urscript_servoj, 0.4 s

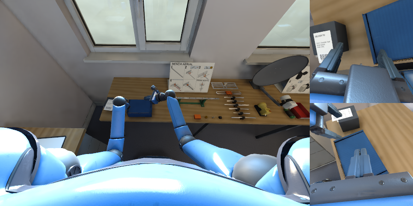R joints -16 18 84 46 -70 116, 589 87 196, 27 78 -56, 96 -28 8, 2. L joints 3 4 105 -8 -82 -31, 558 270 138, 45 16 -88, -38 -86 -35, 80. Torso joints 660. Base. Camera 101 2 873, 55 1 -84, 3 -100 0
servoj([-0.2789, 0.3160, 1.4697, 0.8029, -1.2207, 2.0309]) # right
rq_move(251) # right
servoj([0.0509, 0.0772, 1.8278, -0.1381, -1.4230, -0.5444]) # left
rq_move(39) # left
set_torso([0.660])
set_base([0.000, 0.000, 0.0000])

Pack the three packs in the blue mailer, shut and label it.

servoj([-0.2655, 0.3595, 1.4434, 0.8002, -1.2537, 2.1166]) # right
rq_move(255) # right
servoj([0.2740, -0.0755, 1.8895, -0.0079, -1.0602, -1.1842]) # left
rq_move(51) # left
set_base([0.000, 0.000, -0.0005])
